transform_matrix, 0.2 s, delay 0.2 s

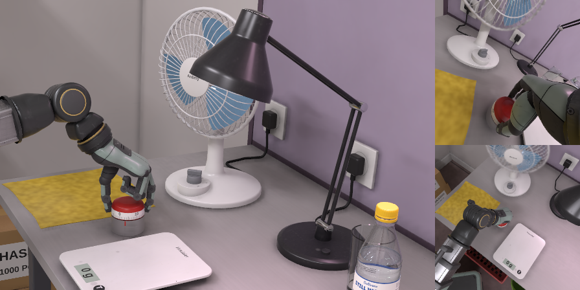R 453 412 52, 0 0 -100, 93 37 0, 36, tips 14 12 124, 15 81 125, 6 45 63, -10 43 55. Camera 909 -755 625, -23 91 -34, 96 26 6
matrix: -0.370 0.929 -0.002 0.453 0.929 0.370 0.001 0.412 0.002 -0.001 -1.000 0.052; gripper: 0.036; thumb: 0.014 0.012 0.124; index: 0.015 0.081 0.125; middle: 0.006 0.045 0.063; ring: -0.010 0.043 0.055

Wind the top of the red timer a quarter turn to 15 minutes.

matrix: 0.184 0.983 0.003 0.453 0.983 -0.184 -0.001 0.412 -0.001 0.004 -1.000 0.046; gripper: 0.021; thumb: 0.017 0.044 0.117; index: 0.018 0.049 0.117; ring: -0.010 0.043 0.056
